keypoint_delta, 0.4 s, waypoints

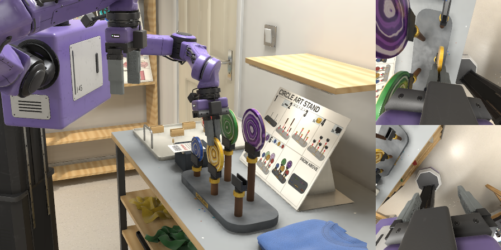R -134 236 1047, 0 100 0, -23 0 -97, 94. L 75 474 1344, 11 96 -25, -93 1 -37, 9. Base. Camera 665, 0 30 95, 100 0 0

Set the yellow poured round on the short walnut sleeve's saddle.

R500500500 L501504500506499503490500497 B500500500
